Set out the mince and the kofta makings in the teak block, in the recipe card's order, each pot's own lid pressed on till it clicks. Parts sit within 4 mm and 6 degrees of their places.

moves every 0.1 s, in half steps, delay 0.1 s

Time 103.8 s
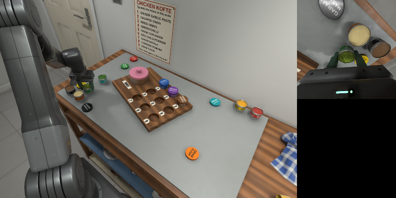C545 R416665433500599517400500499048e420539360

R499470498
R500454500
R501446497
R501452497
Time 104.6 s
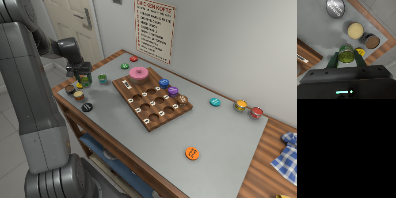C545 R416654433500599517400500499048e422534354

R517490499
R538482496500502500500
R567482494500506500500
R593486492500508500500
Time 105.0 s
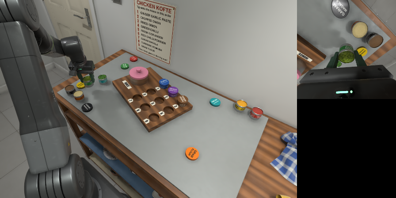C545 R426651432500599517400500502048e426533352

R606492492500510500500
R610494493500510500500
R609498493499510498500
R609498493501510497500
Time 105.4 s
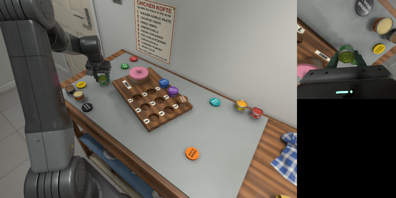C545 R446650431501599517400499508048e436531352

R609500493501510497500
R610498491500510500500
R610498491500510500500
R610498493500510500500
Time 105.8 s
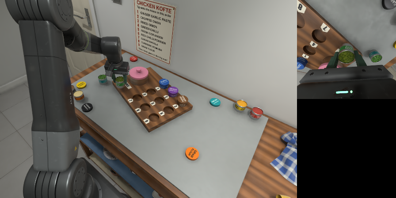C545 R470650430502599517401500515048e447532353

R610500491499510498500
R608500492501510497500
R606502492502510499500
R602506492500508500500
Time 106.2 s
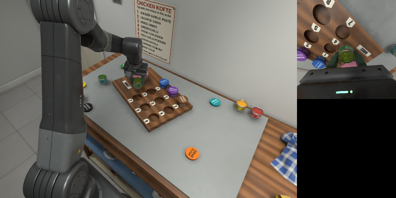C545 R493651429504598517403500523048e458534355

R580512493500506500500
R552512494499504498500
R523508497501504497500
R505500498
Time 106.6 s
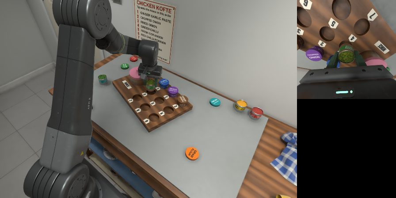C545 R505654428505598517404500526048e464537357

R499498498500500500500
hold
hold
hold
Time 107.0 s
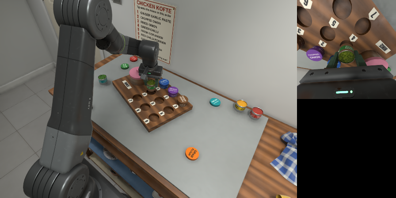C545 R505654428505599516403500526048e464537357

hold
R498498496
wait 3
R499512498
R499526498
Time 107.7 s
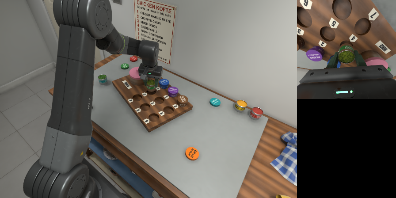C545 R505654428505599516403500526048e464538357

R499532498
R499528498
R499524498
R501524497500500500515
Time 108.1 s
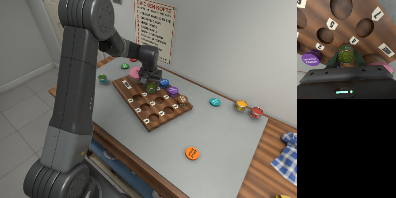C545 R505661428505599516403500526048e465541361

R501514497
hold
hold
hold
